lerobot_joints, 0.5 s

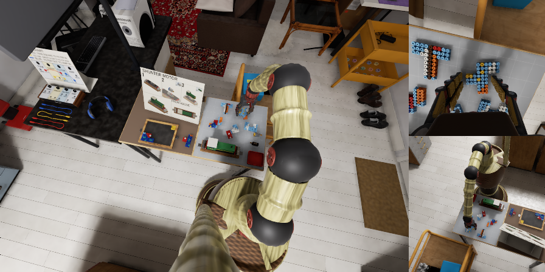R joints -15 45 32 71 0 32 -10, 654 168 27, -1 0 -100, 43 -90 0, 75. Torso joints 339. Base. Camera 33 216 1003, 33 14 -93, 38 -92 0
{"j1.pos": -15.0, "j2.pos": 45.3, "j3.pos": 31.8, "j4.pos": 70.7, "j5.pos": 0.0, "j6.pos": 32.3, "j7.pos": -10.2, "grip.pos": 57, "t1.pos": 338.7, "forward.pos": 0.0, "left.pos": 0.0, "turn_left.pos": 0.0}

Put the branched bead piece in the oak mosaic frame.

{"j1.pos": -15.0, "j2.pos": 45.5, "j3.pos": 31.8, "j4.pos": 70.5, "j5.pos": -0.1, "j6.pos": 32.2, "j7.pos": -10.1, "grip.pos": 39, "t1.pos": 338.7, "forward.pos": -0.2, "left.pos": 0.2, "turn_left.pos": 0.0}
